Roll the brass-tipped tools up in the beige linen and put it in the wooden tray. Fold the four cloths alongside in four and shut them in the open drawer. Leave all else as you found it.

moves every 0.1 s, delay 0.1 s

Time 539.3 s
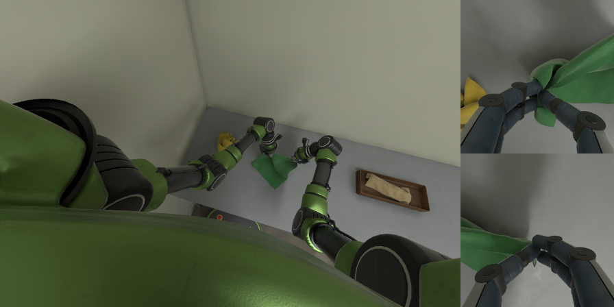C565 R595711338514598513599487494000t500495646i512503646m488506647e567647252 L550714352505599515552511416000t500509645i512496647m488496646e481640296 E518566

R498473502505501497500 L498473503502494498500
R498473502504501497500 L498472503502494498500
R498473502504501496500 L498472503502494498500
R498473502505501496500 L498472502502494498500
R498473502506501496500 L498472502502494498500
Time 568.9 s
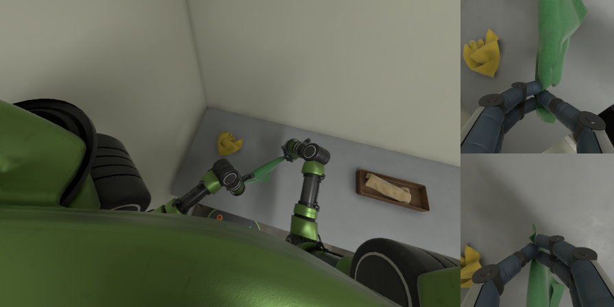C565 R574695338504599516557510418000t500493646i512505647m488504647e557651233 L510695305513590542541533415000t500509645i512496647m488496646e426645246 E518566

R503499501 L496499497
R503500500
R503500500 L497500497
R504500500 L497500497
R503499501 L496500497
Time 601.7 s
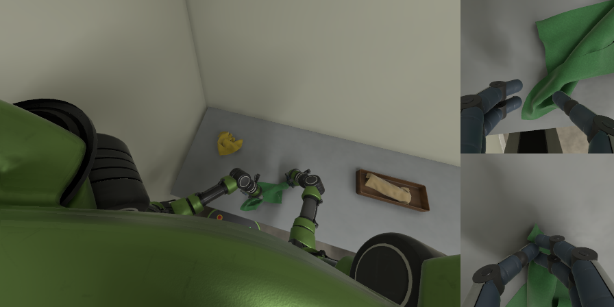C565 R588740316503600508551506414000t500493646i512506648m488501646e555651228 L530729296506600502590496456037t500528646i512474647m488474646e441650258 E518566

L513499514496484498500
L510499511498488498500
L507499508499491499500
hold
hold
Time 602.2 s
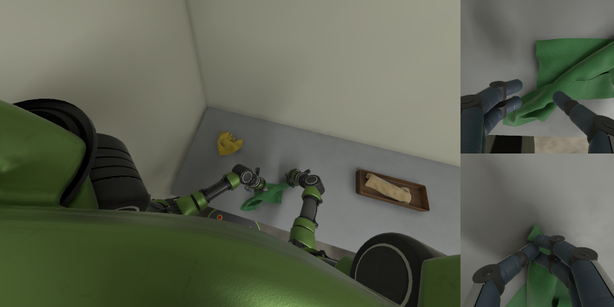C565 R588740316503600508551506414000t500493646i512506648m488501646e555651228 L535728301508600498597492477037t500528646i512474647m488474646e445650260 E518566

hold
hold
R499500500
R498500501 L498500500 B500498500
R496499501 L496500501 B499496500
R495499502 L494500502 B499495500
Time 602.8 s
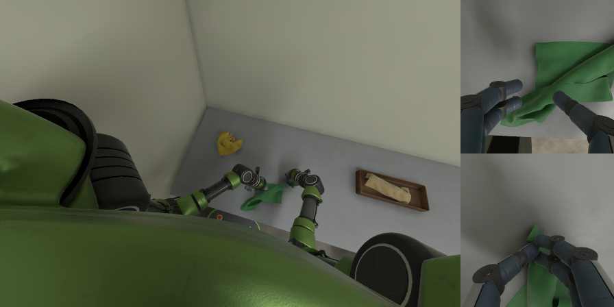C565 R588740316503600508551506414000t500493646i512506648m488501646e555651228 L536728302508600498597491479037t500528646i512474647m488474646e445650260 E518566

R493499502 L493499502 B499494500
R491500504 L491499503 B499492500
R489500505 L489500505 B498490500
R487500506 L487500507 B498488500
R486499507 L486500507 B497487500
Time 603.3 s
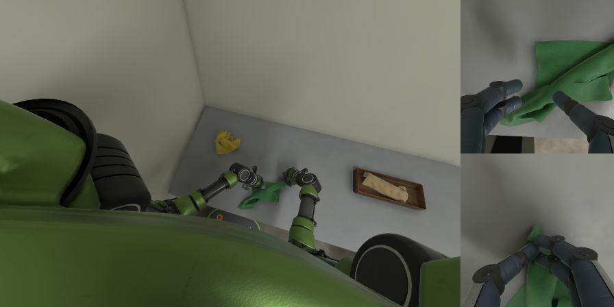C565 R584740318503600508551506414000t500493646i512506648m488501646e555651228 L532728304508600498597491479037t500528646i512474647m488474646e444650259 E518566

R485499507 L485499507500500500500 B497486500
R484499508 L484499507 B497486500
R482499508 L482499508 B498485500
R481499509 L481500509 B497485500
R481500509 L481500510 B497484500
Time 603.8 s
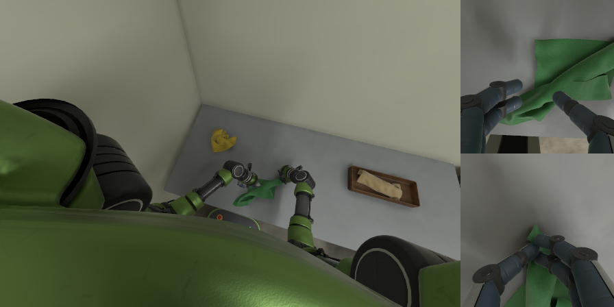C565 R577740322503600508551505414000t500493646i512506648m488501646e556651228 L525728308509600498597491479037t500528646i512474647m488474646e442650256 E518566

R481499509 L481500509 B497484500
R481499509 L482500509 B497484500
R482499509 L482500509 B497484500
R482499509 L482499509 B497485500
R483499509 L482499508 B497486500
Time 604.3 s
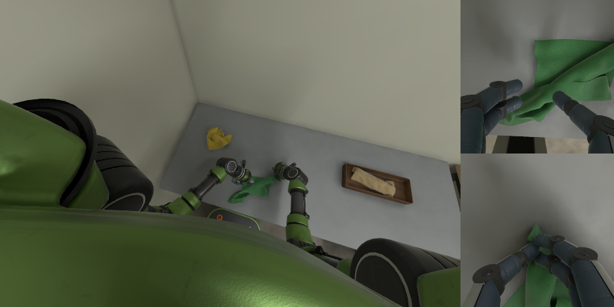C565 R570740326503600508551505414000t500493646i512506648m488501646e555651230 L518728312509600498597491479037t500528646i512474647m488474646e441650254 E518566

R483499508 L483499508 B498486500
R484500507 L484500507 B498487500
R486500507 L486500507 B498489500
R488500506 L488500506 B498490500
R489499505 L489499505 B498491500
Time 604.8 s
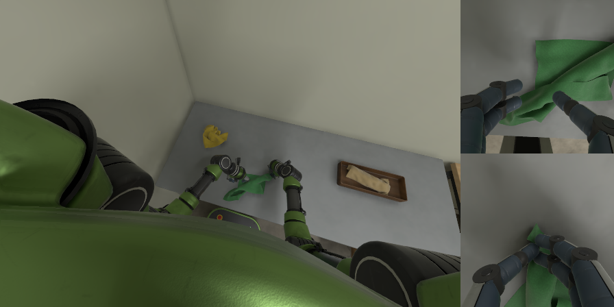C565 R563740329503600508551505414000t500493646i512506648m488501646e556651232 L511728315509600498597491479037t500528646i512474647m488474646e442649252 E518566

R491499504 L491499503 B499493500
R492499503 L492500502 B499495500
R494499502 L494500502 B499496500
hold
hold
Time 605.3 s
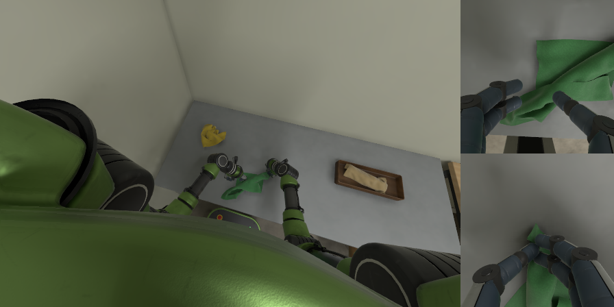C565 R560740331503600508551506414000t500493646i512506648m488501646e557651233 L508728317508600498597491479037t500528646i512474647m488474646e443649251 E518566

hold
hold
L500500499500498500500
L501500500500496500500
L502501502500492500500
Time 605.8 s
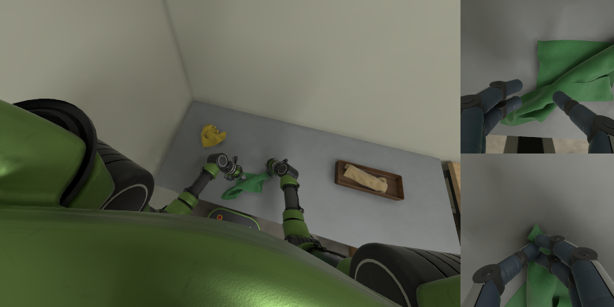C565 R560740331503600508551506414000t500493646i512506648m488501646e557651233 L508728317508600498598491480037t500528646i512474647m488474646e443649251 E518566

L504502504500488500500
L505504505500484500500
L506504506500481500500
L506504506500479500500
L506504507501478501500
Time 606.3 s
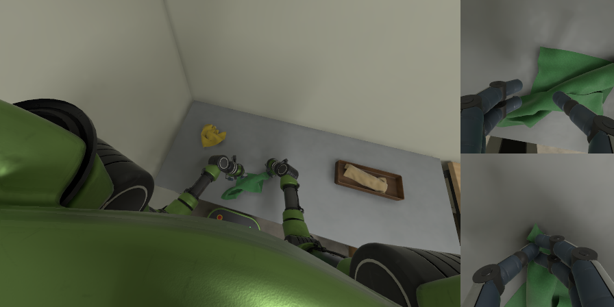C565 R560740331503600508551506414000t500493646i512506648m488501646e557651233 L510730319508600499600492500037t500528646i512474647m488474646e443649251 E518566

L506504507501478501500
L506505507501479501500
L506505507500479500500
L506504507500479500500
L506503506501480500500
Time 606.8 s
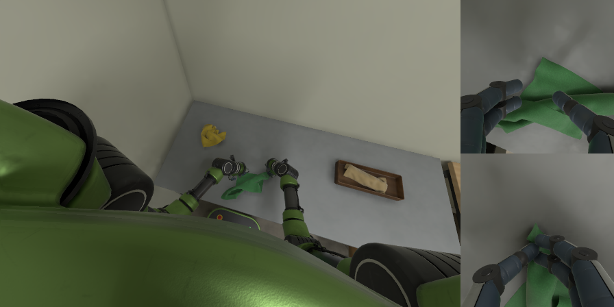C565 R560740331503600508551506414000t500493646i512506648m488501646e557651233 L513732323507600502595493531037t500528646i512474647m488474646e442649252 E518566

L505503506501483500500
L504502504501487500500
L503501503500491500500
hold
hold
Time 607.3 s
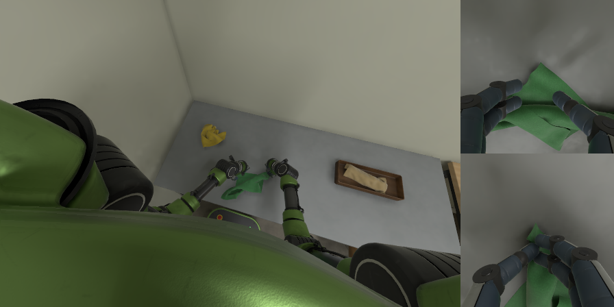C565 R560740331503600508551506414000t500494646i512506648m488501646e557651233 L514733325506600503587493550037t500528646i512474647m488474646e442650253 E518566

hold
hold
L500501499501499500500i500499500m500499500
L501502499500498500500
L504504499500497501500
L506506500500495501500
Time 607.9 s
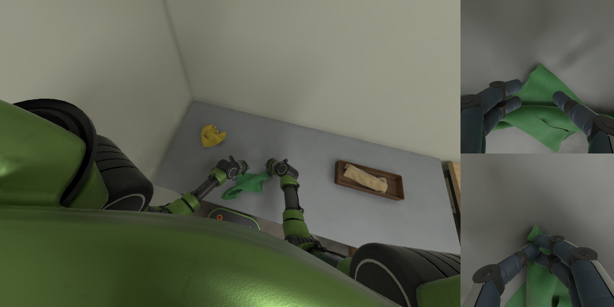C565 R560740331503600508551506414000t500494646i512506648m488501646e557651233 L515734325506600504585493552038t500528646i512473647m488473646e442650254 E518566

L507509500500494501500
L507511500500493501500
L506513500500493501500
L504513500500494501500
L502513499
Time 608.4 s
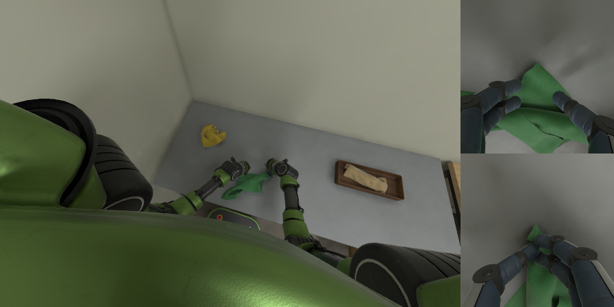C565 R560740331503600508551506414000t500494646i512506648m488501646e557651233 L517737325504600504581495558038t500528646i512473647m488473646e444650257 E518566

L501512499499498501500
L500509499
L500506500
hold
hold
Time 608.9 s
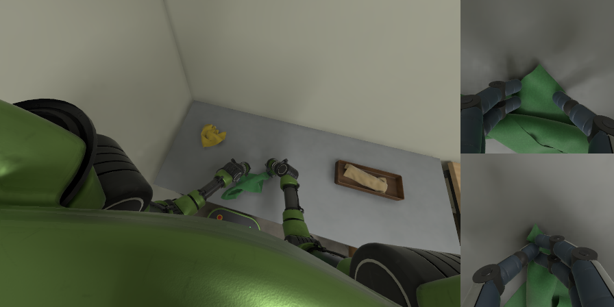C565 R560740331503600508551506414000t500494646i512506648m488501646e557651233 L518742325503600503579496561038t500528646i512473647m488473646e446650259 E518566

hold
L500500499
L500501499
L500503499
L500504499
L499505499
L499505499
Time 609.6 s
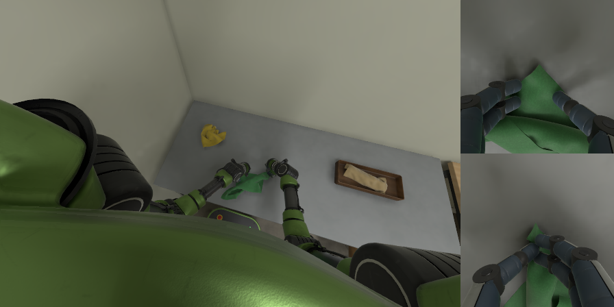C565 R560740331503600508551506414000t500494646i512506648m488501646e557651233 L518743326503600503579496561038t500528646i512473646m488473646e446650260 E518566

L499504499m500500501
hold
hold
Lt500495499i500503500m500503501
Lt500494500i500504501m500504501
hold
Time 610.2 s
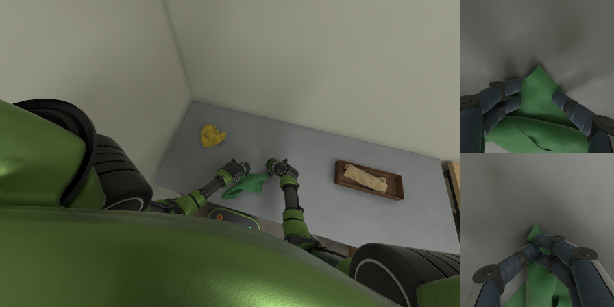C565 R560740331503600508551506414000t500494646i512506648m488501646e557651233 L518743326502600502579497561035t500526646i512474646m488474646e447650260 E518566

L500503499t500495500i500504501m500504501
Lt500494500i500504501m500504501
Lt500494500i500505501m500504501
L499503499t500495500i500505500m500504501
Lt500494500i500505500m500504501
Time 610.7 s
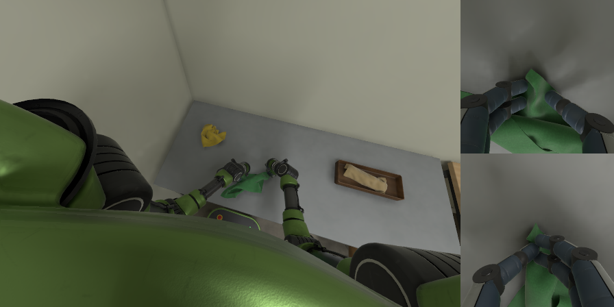C565 R560740331503600508551506414000t500494646i512506648m488501646e557651233 L518743326502600502579497561019t500517646i512481647m488481646e447650260 E518566

Lt500494500i500505500m500504500
Lt500494499i500504500m500504500
Lt500494500i500504501m500504501
Lt500495500i500504500
Lt500496500i500504500m500503501
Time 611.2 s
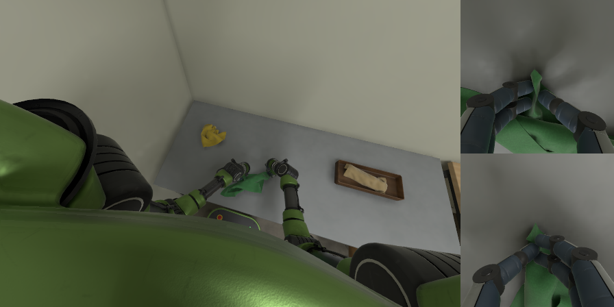C565 R560740331503600508551506414000t500494646i512506648m488501646e557651233 L518743326503600503579496561004t500509645i512488646m488488646e446650260 E518566

L499504498t500495500i500505500m500504500
Lt500495500m500504500
L499504498t500499500i500505500m500505500
Li500501499
Lt500494498i500504499m500503499
L499503499t500490496i500506498m500504498
Lt500487494i500508497m500505497
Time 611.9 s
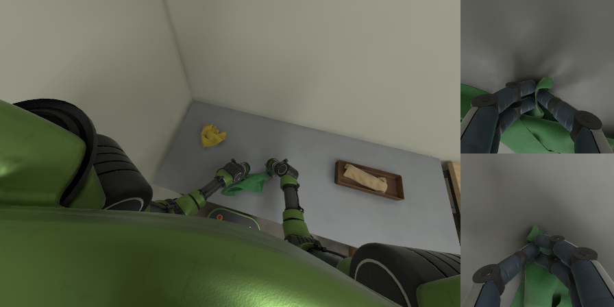C565 R560740331503600508551506414000t500494646i512506648m488501646e557651233 L518743326503600503579496561000t500508647i512490647m488491647e446650260 E518566

L499504498
Lt500488495
hold
hold
hold
Lm500507498
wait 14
R500498499 L498502498
R500496499 L498499498499501500500
R500491499 L498492499499503500500
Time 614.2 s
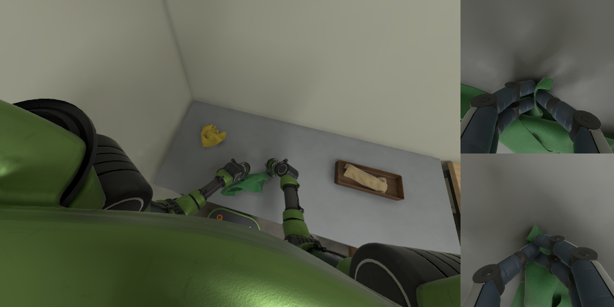C565 R560740331503600508551506414000t500494646i512506648m488501646e557651233 L518743326503600503579496561000t500507646i512490647m488490646e446650260 E518566

R499487499 L498485499499504500500
R498482498 L498477500500505500500
R498479498501500500500 L497474501501505500500
R497476497502500500500 L497472502503504500500
R497475497503501499500 L495471504504504500500
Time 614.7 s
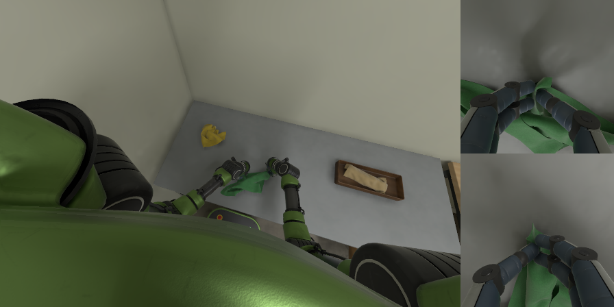C565 R560734331503600509551506414000t500494646i512506648m488501646e556651230 L517737326503600502582496557000t500507647i512489647m488490647e444650257 E518566

R496475496503501499500 L494472505504503500500
R495475495504501499500 L493472507505503499500
R495474496504501499500 L492473507505503499500
R494474495504501499500 L491473507505503500500
R494473495503501499500 L491473507504503500500
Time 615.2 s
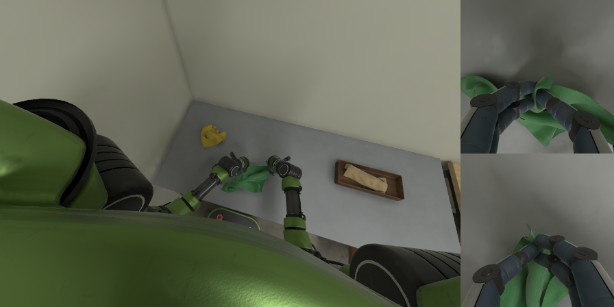C565 R558724330504599513550510414000t500494646i512506648m488501646e556650223 L515725328504600508585492552000t500507647i512489647m488490647e441649253 E518566

R494473495503501499500 L491473508504503500500
R495473495503501499500 L491473507504503500500
R496473495504501499500 L493473507505503500500
R496473495 L494472506505502500500
R496472496503501499500 L494472504504502499500
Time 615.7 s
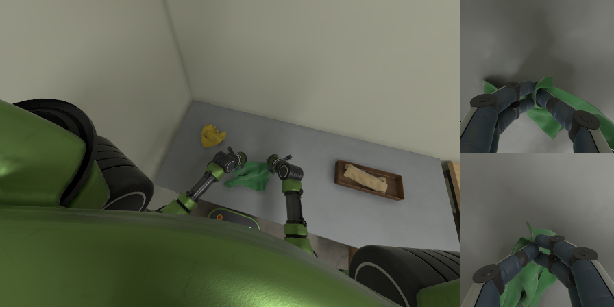C565 R556713328506598518549513414000t500494646i512506648m488501646e556650217 L512714332505599514587489548000t500507647i512489647m488490647e439649250 E518566

R496472496503501499500 L495471503503501499500
R497472496503500499500 L495471504503501499500
R497471496503500499500 L495471504503500499500
R497471496503500500500 L495471504504500499500
R497471496503500500500 L496471503504500499500
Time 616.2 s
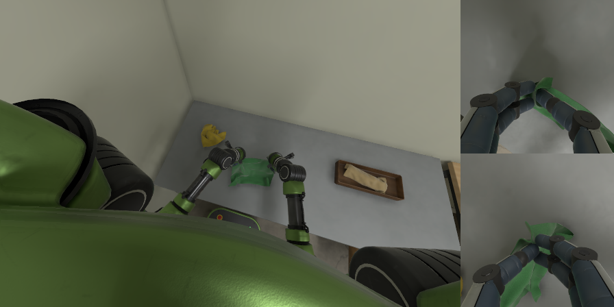C565 R555701327508597522548516414000t500494646i512506648m488501646e556649213 L510702334506598519588485546000t500507647i512489647m488490647e438648247 E518566

R497471497 L496471503
R497471497502501499500 L496471503503500499500
R497471496503501499500 L496471503503500499500
R498471496 L496471503504500499500
R498471496503500499500 L496471502
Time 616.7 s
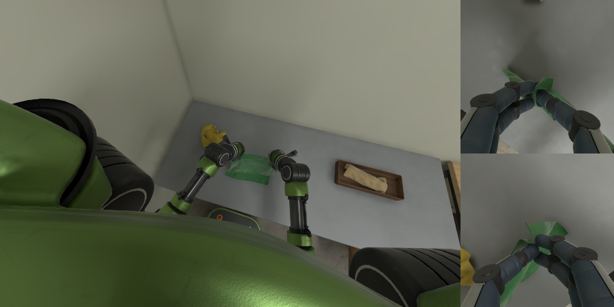C565 R554689326508596526548519414000t500494646i512506648m488501646e556649210 L508690336508597524587482545000t500507647i512489647m488490647e437648245 E518566

R498471497 L497471502504501500500
R498471497503500499500 L497471502
R498471497 L497471502504501499500
R498471497503501499500 L497471502503500499500
R498473497 L498474501503500499500
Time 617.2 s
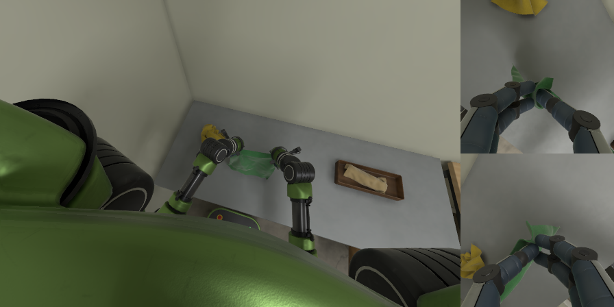C565 R553676325509595530548522415000t500494646i512506648m488501646e557648209 L507677338509595529588478543000t500507647i512489647m488490647e438648245 E518566

R499476497 L499476501503500499500
R499481498501500500500 L499482500
R499487498501500500500 L499488500
L499493500
hold
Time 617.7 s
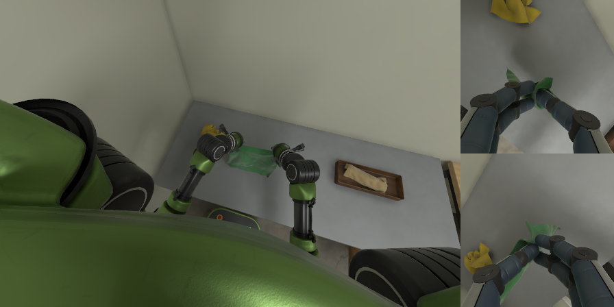C565 R553668324510594532547524415000t500494646i512506648m488501646e557648210 L506669338510594532587476542000t500507647i512489647m488490647e438648246 E518566

R500499499
hold
hold
hold
hold
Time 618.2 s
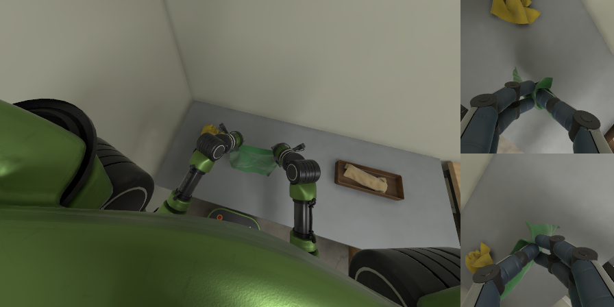C565 R553667324510594532547524415000t500494646i512506648m488501646e557648210 L506668338510594532587476542000t500507647i512489647m488490647e439648246 E518566

hold
hold
hold
R500500499
hold
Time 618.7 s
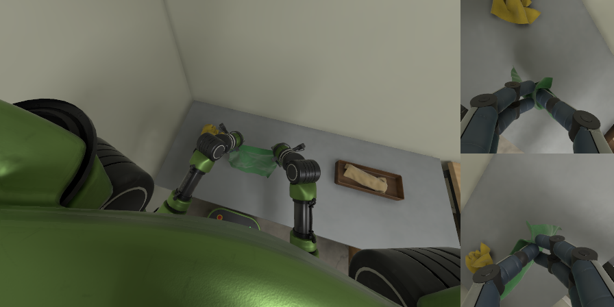C565 R553667324510594532547524415000t500494646i512506648m488501646e557648210 L506668338510594532587476542000t500507647i512489647m488490647e439648246 E518566

hold
hold
hold
hold
hold
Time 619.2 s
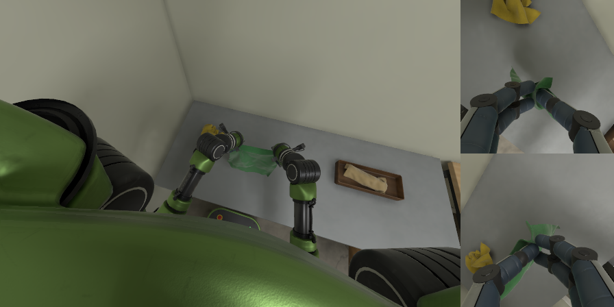C565 R553667324510594532547524415000t500494646i512506648m488501646e557648210 L506668338510594532587476542000t500507647i512489647m488490647e439648246 E518566

hold
R500499499
hold
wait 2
R501500501 L501500500
R501500503 L501500503
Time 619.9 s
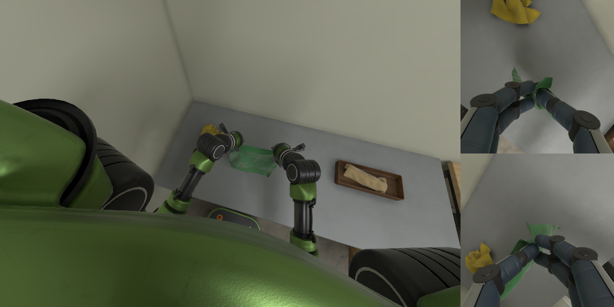C565 R553667324510594532547524415000t500494646i512506648m488501646e557648210 L506668338510594532587476542000t500507647i512489647m488490647e439648246 E518566

R502500507501500500500 L502500507501500500500
R503500510 L503500511
R505502514501500499500 L505501515
R505503517501500499500 L506502517501500500500
R506504518 L507503518502500499500
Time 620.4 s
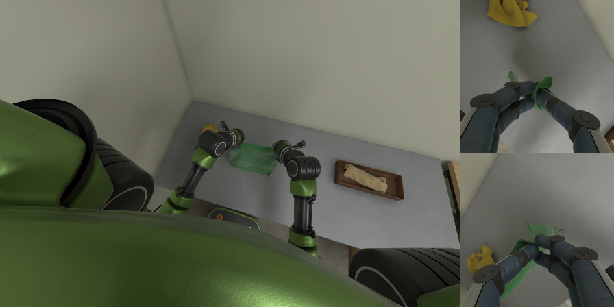C565 R555668329511594533548524415000t500494646i512506648m488501646e556649214 L508669343510594533587476542000t500507647i512489647m488490647e442649250 E518566

R506506518502500500500 L507505518
R505507518 L506506518502500499500
R505510516502500500500 L505508517
R504512514502500499500 L504510514502500499500
R503515511503500499500 L503513511503500499500
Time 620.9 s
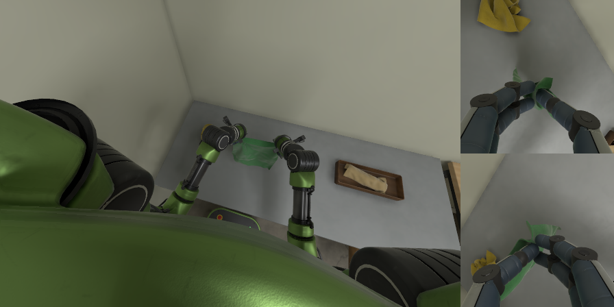C565 R557671336511593535548526416000t500494646i512506648m488501646e556650219 L510671350511593535587474542000t500507647i512489647m488490647e445650254 E518566

R502517507503500499500 L502516507504500499500
R501519504504500499500 L502518504
R501520502 L501520502503500499500
R500521500503500499500 L501521501503500499500
R500520498503500499500 L499521498504500499500
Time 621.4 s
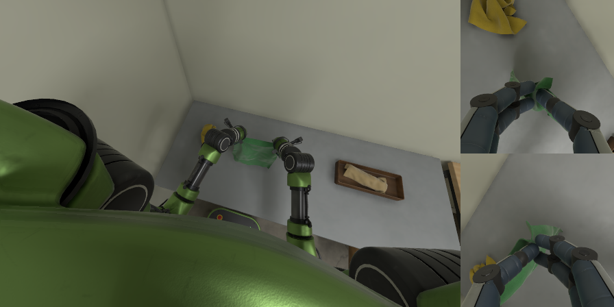C565 R558679339512592538548528417000t500494646i512506648m488501646e556650218 L511678353512592538587472541000t500507647i512489647m488490647e445650253 E518566

R499519496503500499500 L498520495
R497517491503500499500 L497517490503500499500
R496515486503500499500 L496514487
R495512483 L495512483502500499500
R495511481502500499500 L494510481502500499500
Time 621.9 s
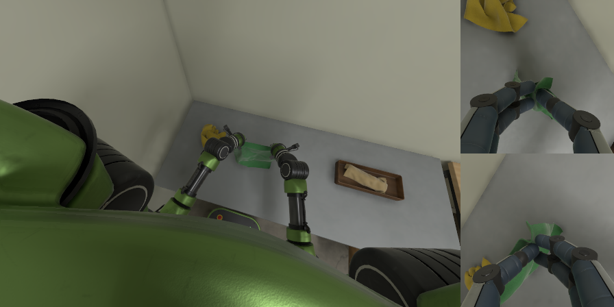C565 R557687336513590542548531418000t500494646i512506648m488501646e556649211 L510687350513590542586469539000t500507647i512489647m488490647e440649248 E518566

R494509481502500499500 L494510480
R494509480 L494509481502500499500
R494509481502500500500 L494509481
R494510481502500500500 L494510481502500500500
R494511482501499500500 L495511482
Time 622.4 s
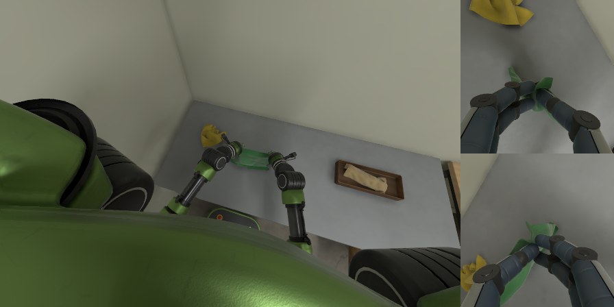C565 R555690329514589544549533419000t500494646i512506648m488501646e557647205 L508690343514589544586467539000t500507647i512489647m488490647e436647242 E518566

R494512482 L495512482
R495512483499499500500 L495512483500501500500
R495513483 L494513483499501501500
R495513484499499500500 L495513484499502501500
R495513484499499500500 L495513484
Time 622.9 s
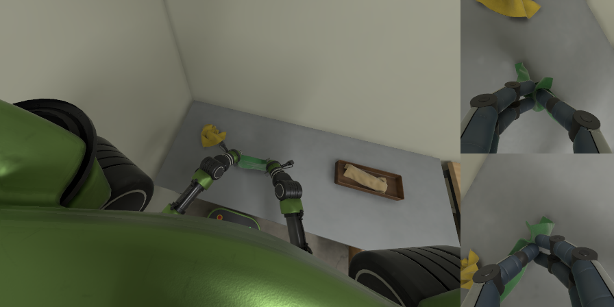C565 R552695322514589544550532419000t500494646i512506648m488501646e558645198 L506696336514589544587468538000t500507647i512489647m488490647e431644238 E518566

R495513484499499500500 L495513484499501501500
R495513483498499500500 L495514484498501501500
R495513484 L495514484
R495514484498499500500 L495513484499501501500
R495514484498499500500 L495514484499501501500
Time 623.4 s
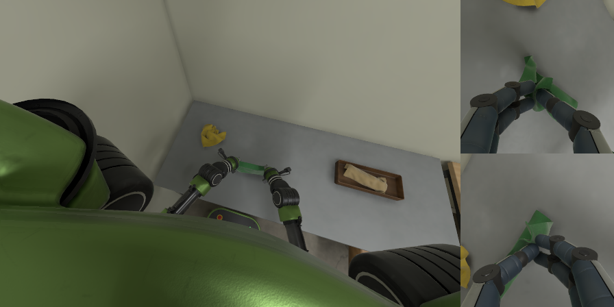C565 R550702315513590542551531419000t500494646i512506648m488501646e561642192 L504702329513590542588470537000t500507647i512489647m488490647e426642235 E518566

R496514485498499500500 L495514484498501501500
R495515485497499500500 L496514485497501501500
R495515485497499500500 L496514485497501501500
R496515486497499501500 L495515486497501501500
R496514486497499501500 L495515486497501501500
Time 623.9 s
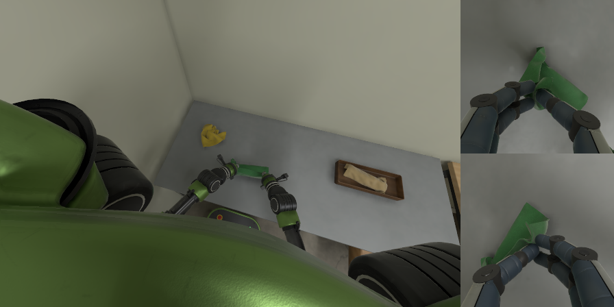C565 R548707309513591540552528419000t500494646i512506648m488501646e563641190 L502707324512591540589472537000t500507647i512489647m488490647e423641234 E518566

R496513487 L496514487
R496512488498499500500 L497512488498500501500
R497510491498500500500 L498509491498500501500
R498507494 L498507494
hold
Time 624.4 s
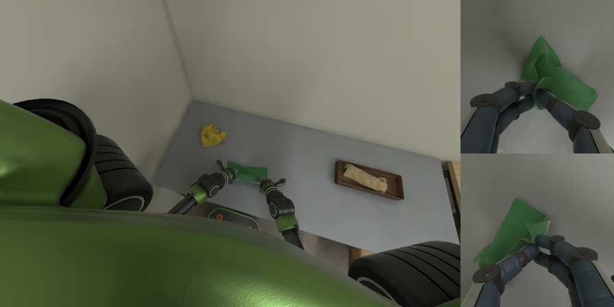C565 R547713304512592537552526419000t500494646i512506648m488501646e564640188 L500713319511592537589474537000t500507647i512489647m488490647e421640234 E518566

hold
hold
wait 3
B494500500
B481500500
B467500500
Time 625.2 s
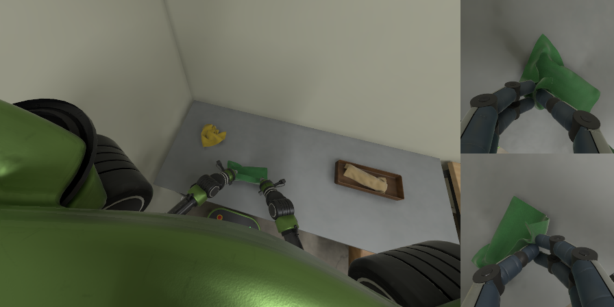C565 R546713303512593536552525418000t500494646i512506648m488501646e564640188 L500713318511593536589475537000t500507647i512489647m488490647e420640233 E518566

B461500500
B465500500
R499499497 B477500500
hold
hold
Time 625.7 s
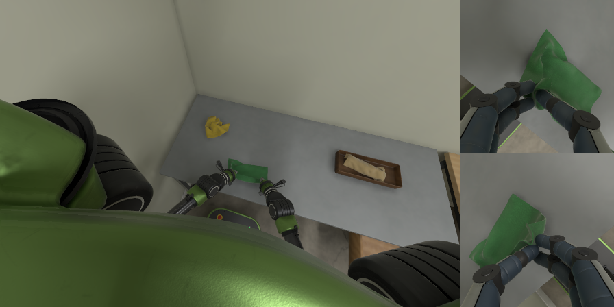C565 R547713306512592537552526419000t500494646i512506648m488501646e566640193 L501713320511592537589474537000t500507647i512489647m488490647e422640238 E518566

hold
hold
hold
hold
hold
